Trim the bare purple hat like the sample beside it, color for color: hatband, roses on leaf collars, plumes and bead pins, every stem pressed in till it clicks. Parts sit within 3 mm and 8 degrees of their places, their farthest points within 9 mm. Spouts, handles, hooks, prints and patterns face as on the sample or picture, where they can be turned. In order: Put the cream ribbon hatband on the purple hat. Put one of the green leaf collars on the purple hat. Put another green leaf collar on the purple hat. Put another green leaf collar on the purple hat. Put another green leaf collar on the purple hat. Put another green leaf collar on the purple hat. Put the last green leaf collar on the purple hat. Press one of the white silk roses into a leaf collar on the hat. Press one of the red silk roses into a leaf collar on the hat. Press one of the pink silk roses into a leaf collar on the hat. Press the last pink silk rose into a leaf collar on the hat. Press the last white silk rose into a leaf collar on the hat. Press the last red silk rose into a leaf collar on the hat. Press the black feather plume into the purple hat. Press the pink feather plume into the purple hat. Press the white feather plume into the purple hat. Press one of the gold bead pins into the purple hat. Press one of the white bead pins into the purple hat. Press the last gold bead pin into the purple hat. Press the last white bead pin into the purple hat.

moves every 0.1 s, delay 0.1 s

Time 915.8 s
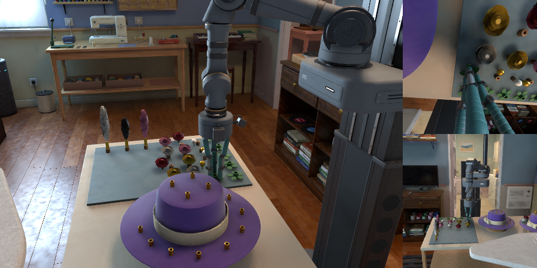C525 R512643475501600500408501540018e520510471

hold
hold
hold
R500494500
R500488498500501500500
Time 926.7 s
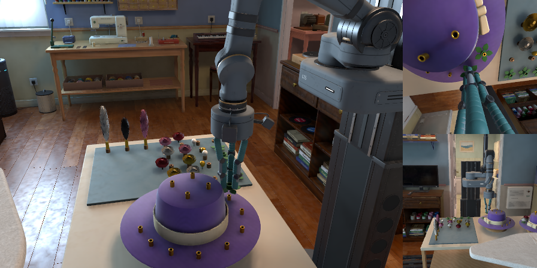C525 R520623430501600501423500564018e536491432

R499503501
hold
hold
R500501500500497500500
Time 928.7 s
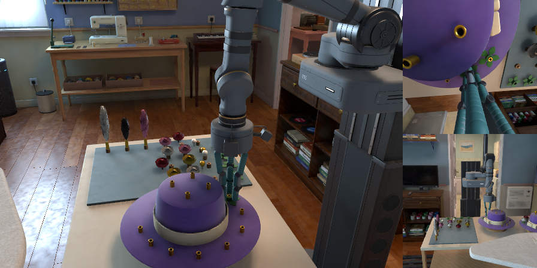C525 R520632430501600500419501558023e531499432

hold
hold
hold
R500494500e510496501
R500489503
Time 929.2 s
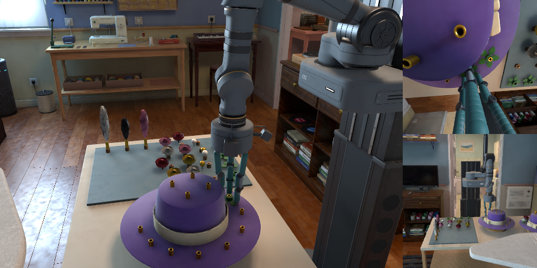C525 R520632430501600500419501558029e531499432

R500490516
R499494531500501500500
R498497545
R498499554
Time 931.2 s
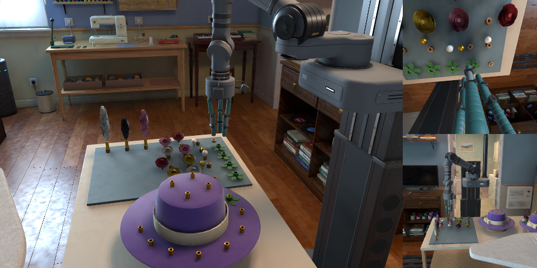C525 R517630527501600499421502562029e521497521

R500507499
Re509504484
hold
hold
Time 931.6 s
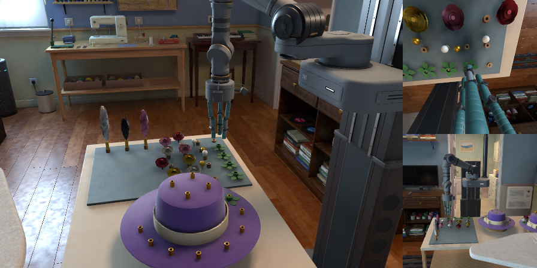C525 R517633528501600499422501562029e521500523

hold
hold
hold
R500504500
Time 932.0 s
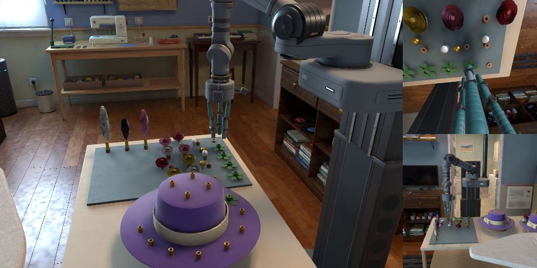C525 R517633529501600499422501562029e521500522

R500509501
R500515501500500501500
R500520500
R501517500
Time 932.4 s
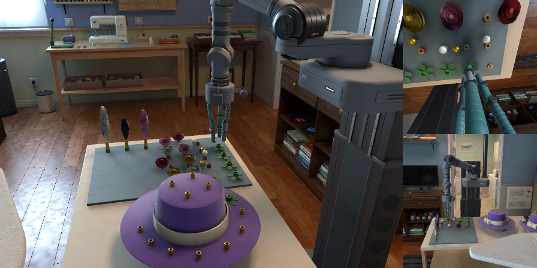C525 R517637529500600499422501562029e522504523

R500511500
R499506501
R500503500
hold
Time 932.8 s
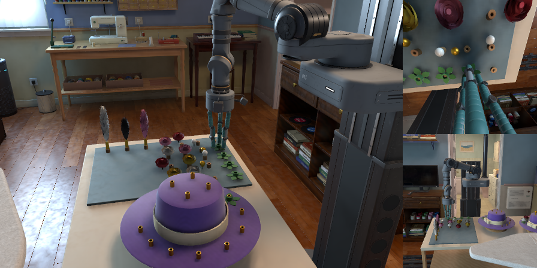C525 R517643529500600499422501562029e522510523

R500500500
hold
R500500500500500500482
hold
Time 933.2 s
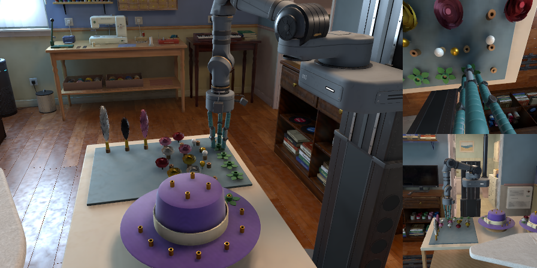C525 R517643529500600499422501562029e522510523

hold
hold
hold
hold
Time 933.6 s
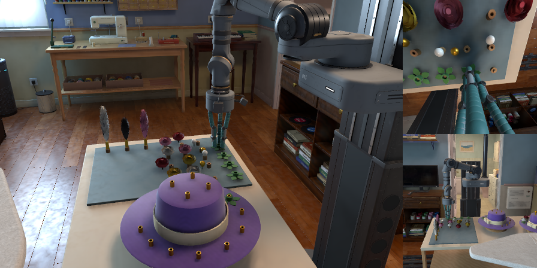C525 R517643529500600499422501562018e522510523

hold
hold
hold
hold
R500494500
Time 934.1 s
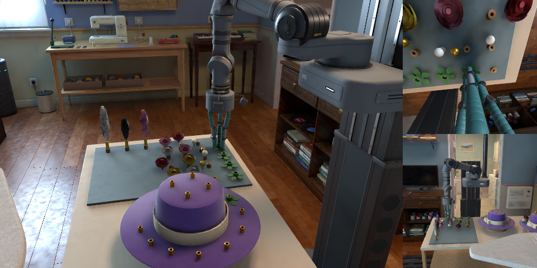C525 R517643529500600499422501562018e522510523

R500489498
R501486486500502500500
R502486471500504500500
R503487456500506500500
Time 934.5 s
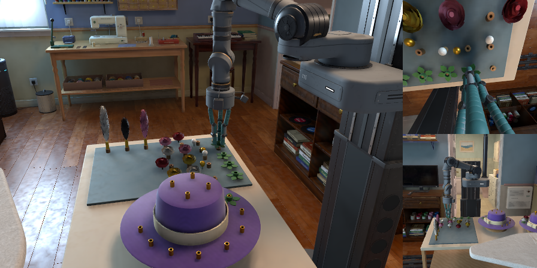C525 R517639527500600499422500563018e522506521

R504488445500508499490
R504490441500509499500
R505491440500509500500
R505491440500509500500
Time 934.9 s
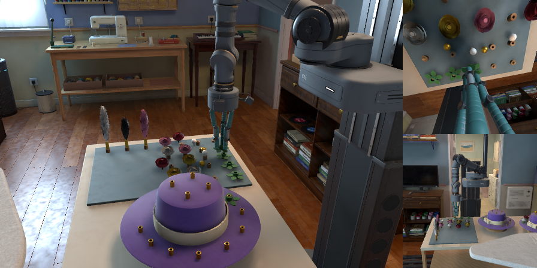C525 R519634505500600500430500572018e525501499

R505491440500508500500
R505491439499508500500
R505491439499508499500
R504492439499508499500
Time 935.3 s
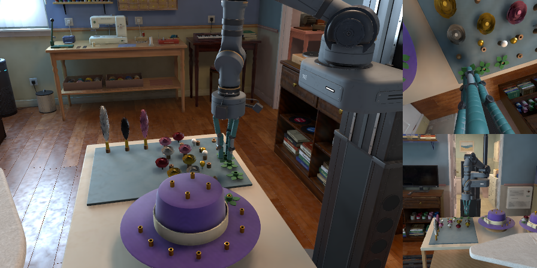C525 R521629479500600500441500581018e530497474

R506492439500508500500
R506492440500509500500
R505491440500509499500
R503490439500508499500
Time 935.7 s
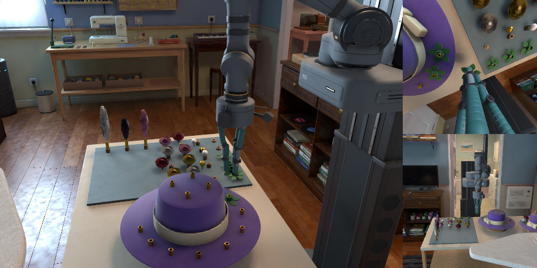C525 R524625453500600501452500588018e530492452

R503491440499508500500e541497452
R502492446499507500500
R504491458500506501500e543505473
R504498463499505501500
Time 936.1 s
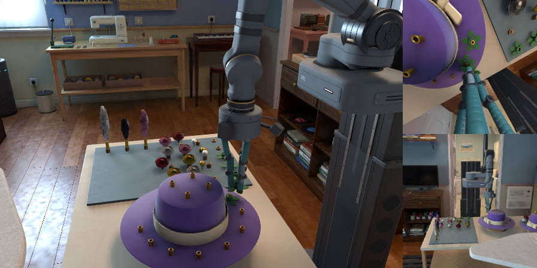C525 R525622428501600501464500593018e541491431

R501504470499504500500
R501508482
R501510494500501500500
R501507500
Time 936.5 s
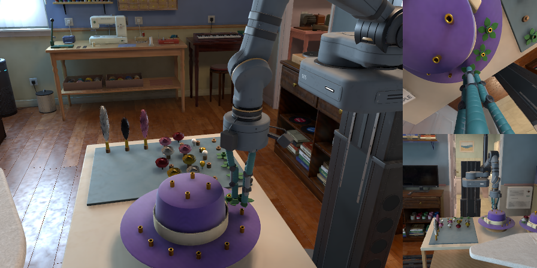C525 R526623415501600501469500595018e547494423

hold
hold
hold
R500504499
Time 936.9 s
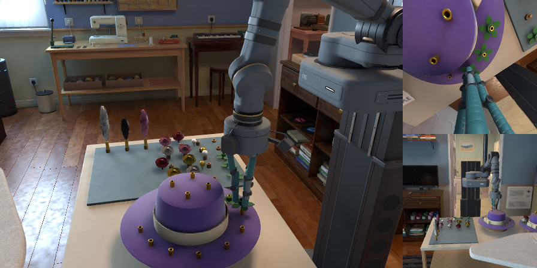C525 R527624415501600501470500595018e547495422

R500508499
R500510499499500500500
R500510499
R500509500
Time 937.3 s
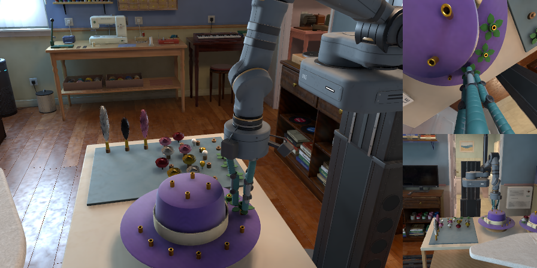C525 R527627415501600500470500595018e545497422

R500509500
R500509500
R500508500
hold
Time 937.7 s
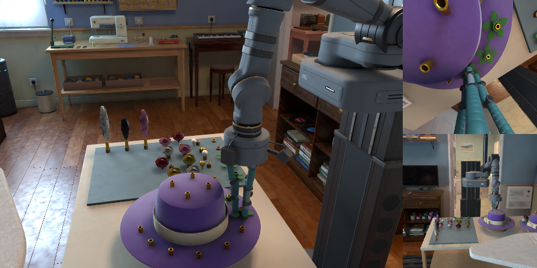C525 R527631415501600500470500595018e544501421

hold
R500502500
R500500500500500500511
hold
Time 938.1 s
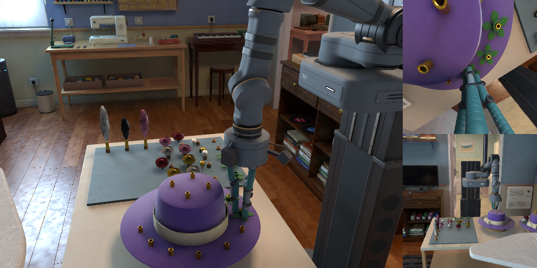C525 R527632415501600500470500595018e543501421

hold
R500499500
hold
hold
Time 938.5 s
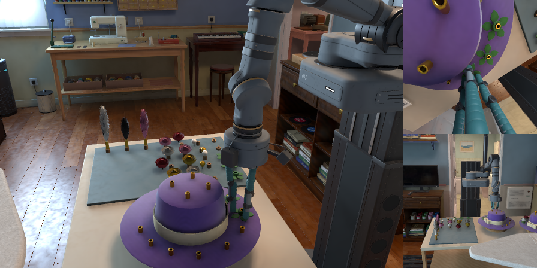C525 R527632415501600500470500595029e544501421

hold
R500495500
R500489502
R499486513
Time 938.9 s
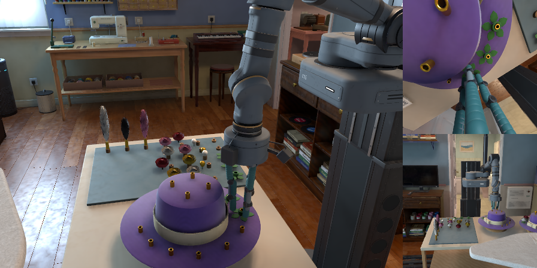C525 R527630415500600500470500595029e544500421

R498486527
R497490542
R497495553
R497500558
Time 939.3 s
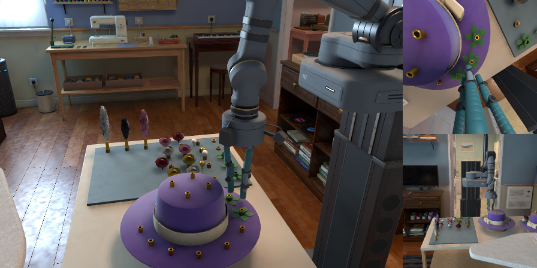C525 R526625429500600500470501595029e543494430

R497502558
R497502558501499500500e492501546
R497503559e494502547
R497503560e496503548
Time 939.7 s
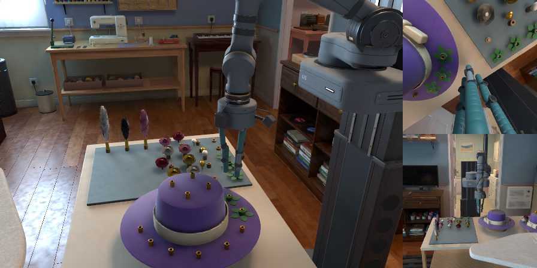C525 R524625454500600499469501595029e538493450

R496503560
R497503559
R497503558501499499500
R498503558
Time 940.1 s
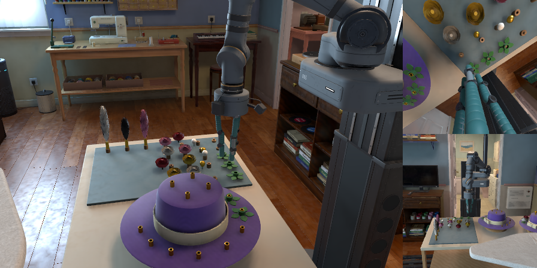C525 R523627480500600499469501595029e536495471

R497503556e502508538
R498503549
R499503540
R498506533
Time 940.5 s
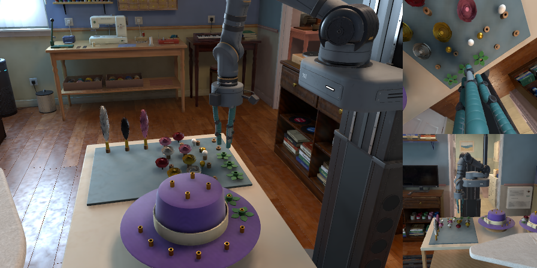C525 R522628503501600499468501595029e536498488

R497508526
R499510515
R500511504
R500507500
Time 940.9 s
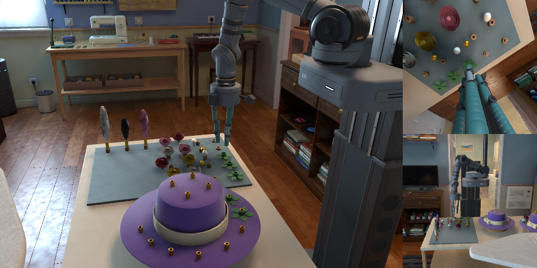C525 R521632512501600499468501595029e535502497

hold
hold
R500504500
R500509500
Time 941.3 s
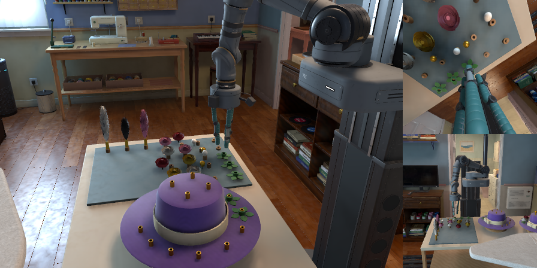C525 R521633512501600500468500595029e534503497

R501516500
R501520500500499501500
R500517500
R500511500
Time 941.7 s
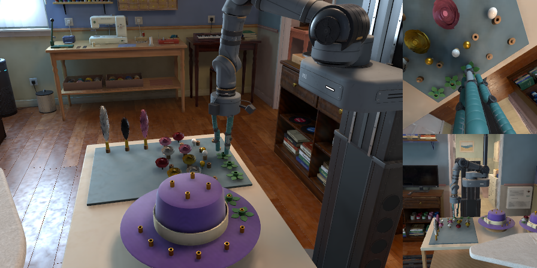C525 R521641512500600499467501595029e533509499

R500506500
R500503500
hold
hold
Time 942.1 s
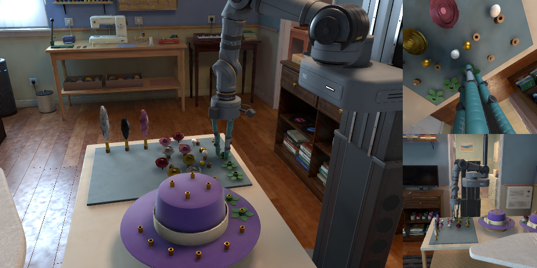C525 R521643512500600500467500595029e532512500

R500500500500500500482
hold
hold
hold
hold
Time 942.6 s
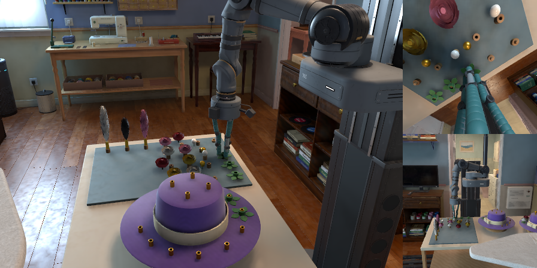C525 R521643512500600500467500595019e532512500

hold
hold
hold
R500495500
R500489498
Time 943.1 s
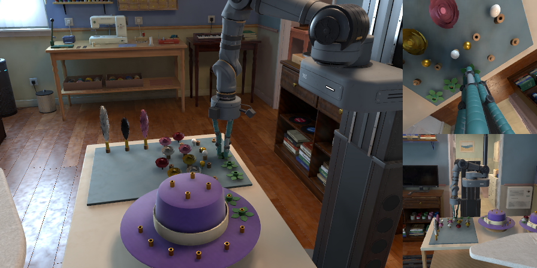C525 R521643512500600500467500595018e532512500

R500485487500502500500
R501484474499504500500
R501484460500505500500e503483468
R501484449500506499500
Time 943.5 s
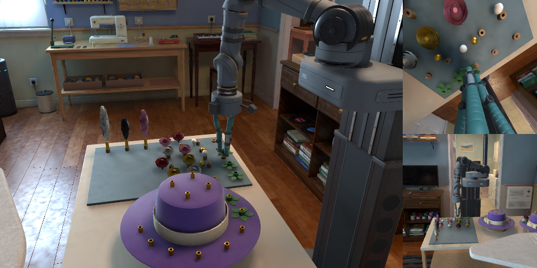C525 R521636504500600500471500596018e533506495

R502485444500507499500
R501486443499507500500
R501486443499507500500
R501486443499508500500e504485454
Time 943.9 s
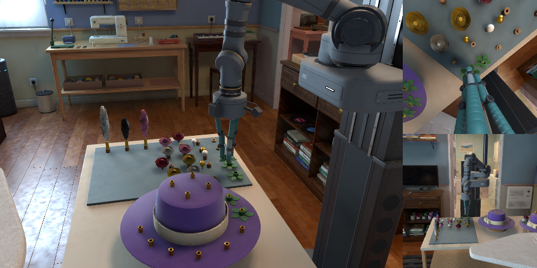C525 R522629480500600500481500598018e534498476

R501486443500508500500e509486450
R502486443500507500500e512488451
R502486443499507500500e513489454
R501486442499508500500e515490455
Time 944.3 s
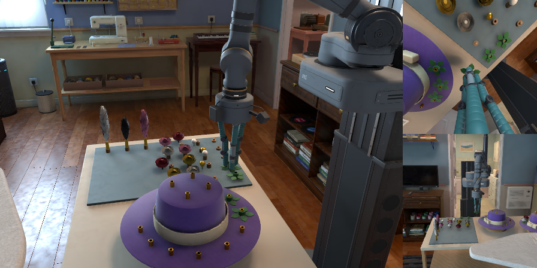C525 R523623455500600501492499600018e537492455

R501486443499508499500
R502486443499507499500
R502487442499507500500
R502488443500508500500
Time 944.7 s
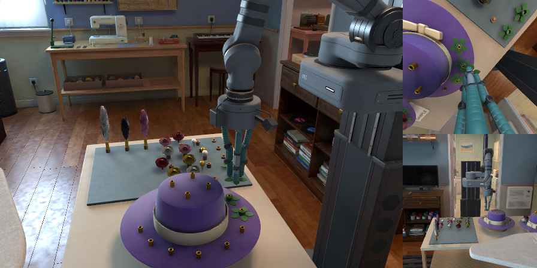C525 R524617430501600501503499600018e544488435

R501492446499507500500
R501497452499506500500
R501503461499505500500
R500508469499504501500
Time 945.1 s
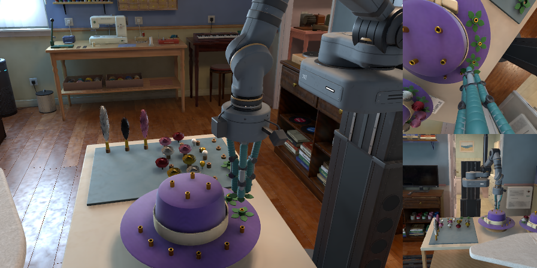C525 R525614408501600501513499599018e550488420

R500517479499503501500
R499523487
R499520494
R499514499
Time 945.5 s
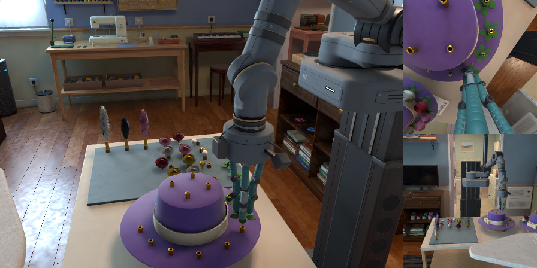C525 R525622399501600501517499599018e550495413

R500507501
hold
hold
hold
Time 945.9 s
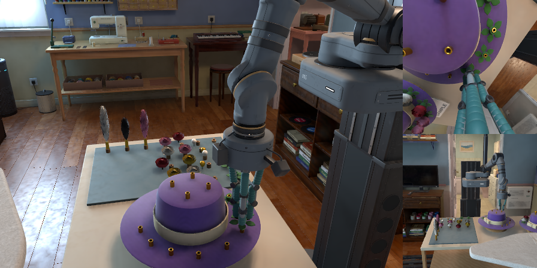C525 R525625399500600501517499599018e548498412

R500504499500499499500
R500508498500497499500
R500510499
R501509500
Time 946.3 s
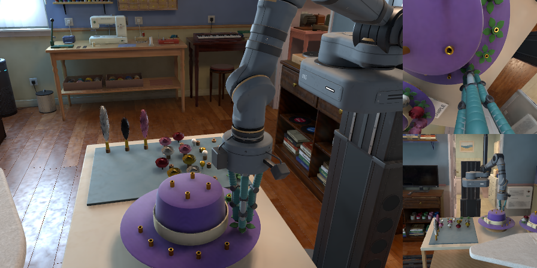C525 R525627399501600501514499599018e547499411

R501509500e502510500
R500509500e501509500
R500509500
R500508500
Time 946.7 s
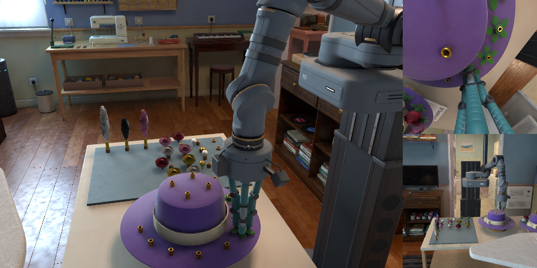C525 R525631399501600501514499599018e547503411

R499504499
hold
hold
R499501499
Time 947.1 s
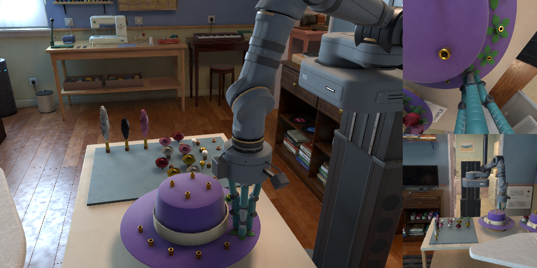C525 R525632399501600501514499599018e546504411

R499500499500499500511
hold
R500499500
hold
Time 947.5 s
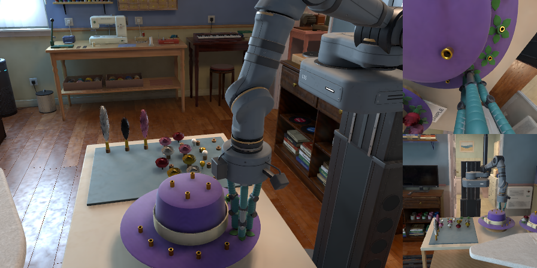C525 R525632399501600501514499599025e546504411

hold
hold
R500495500
R500490502
